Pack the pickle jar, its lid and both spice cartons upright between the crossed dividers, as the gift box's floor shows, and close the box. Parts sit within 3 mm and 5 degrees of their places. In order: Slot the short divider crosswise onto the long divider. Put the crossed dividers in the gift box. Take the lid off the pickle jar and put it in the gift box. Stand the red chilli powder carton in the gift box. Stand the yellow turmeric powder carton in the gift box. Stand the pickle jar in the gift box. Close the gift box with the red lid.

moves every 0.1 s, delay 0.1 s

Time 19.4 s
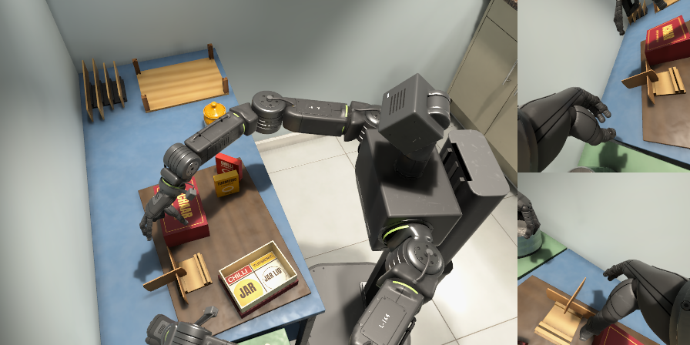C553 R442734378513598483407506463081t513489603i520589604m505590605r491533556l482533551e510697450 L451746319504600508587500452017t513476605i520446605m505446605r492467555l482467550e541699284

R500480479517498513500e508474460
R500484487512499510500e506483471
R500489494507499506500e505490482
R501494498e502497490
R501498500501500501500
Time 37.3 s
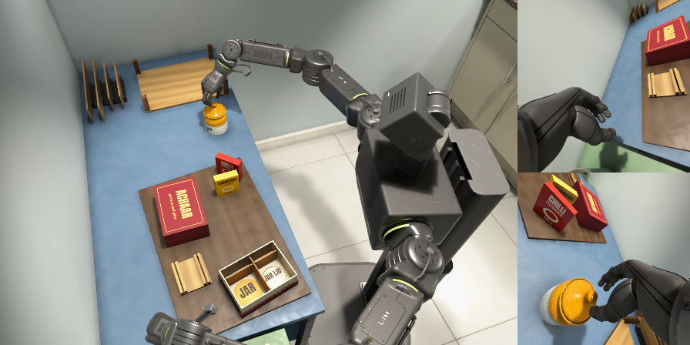C553 R461758527484598513436499423035t512516605i520563606m506563606r492534555l482533550e552714519 L451745320504600508588500452017t513476605i520446605m505446605r492467555l482467550e541699285

R501512499
hold
hold
R502499499
hold
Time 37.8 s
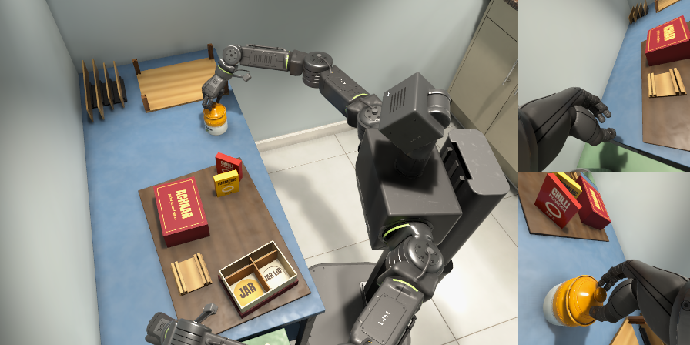C553 R461761527484598513436499423035t512516605i520563606m506563606r492534555l482533550e552715518 L451745320504600508588500452017t513476605i520446605m505446605r492467555l482467550e541699285

hold
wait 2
Rt500505500i500496500m500497500
Rt500507500i500494500m500494500
Ri500494500
Rt500506500i500493500m500494500
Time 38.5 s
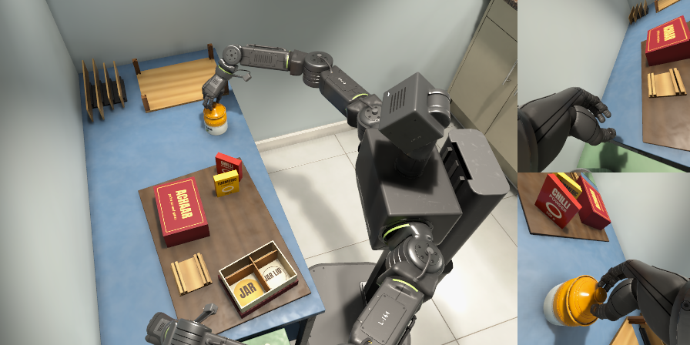C553 R462761527484598513436499423024t512521605i520558606m506558606r492534555l482533550e552715519 L451745320504600508588500452017t513476605i520446605m505446605r492467555l482467550e541699285

Rt500505500i500493500m500494500
Rt500505500i500493500m500494500
Rt500506500m500494500
Rt500503499i500497499m500499499
Rt501508497i499495498m500498498r500500499l500500499
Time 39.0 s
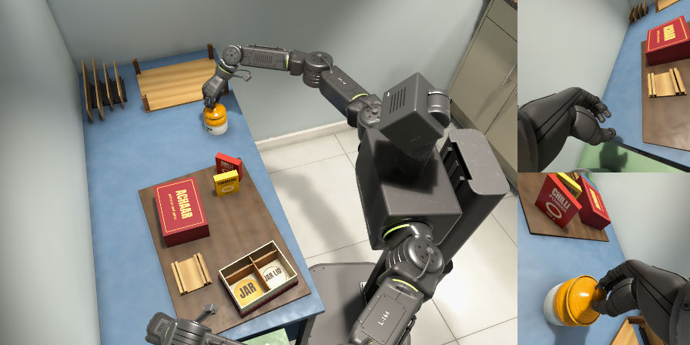C553 R462761527484598513436499423015t512525606i520552606m506552606r492534555l482533550e552715519 L451745320504600508588500452017t513476605i520446605m505446605r492467555l482467550e541699285

Rt501512496i499494497m499496497r500500497l501500498
R501498499t502511497i499494498
R501495499l501501498
R501490498t501507498i499494498m500497499r500500498l501500498e497494500
R503480495500499500500r500500498
